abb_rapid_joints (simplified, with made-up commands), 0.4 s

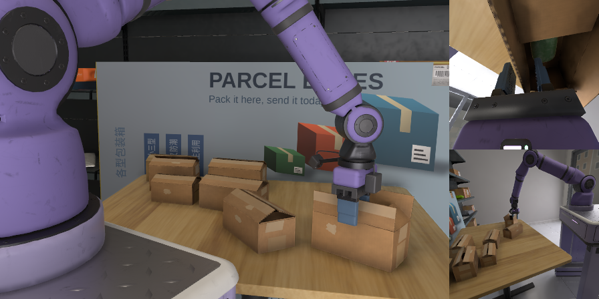R joints -6 60 -30 99 -131 -35 43, 832 -242 842, 0 -1 -100, 99 -12 0, 36. Camera 29 -481 1135, 81 56 -19, 57 -82 0
MoveAbsJ [-5.9,59.8,-30.3,99.2,-131.2,-35.0,43.5], v10, fine, tool0;
g_MoveTo 36.4;

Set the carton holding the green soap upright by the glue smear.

MoveAbsJ [-9.4,52.0,-35.7,101.0,-136.7,-41.6,47.4], v300, fine, tool0;
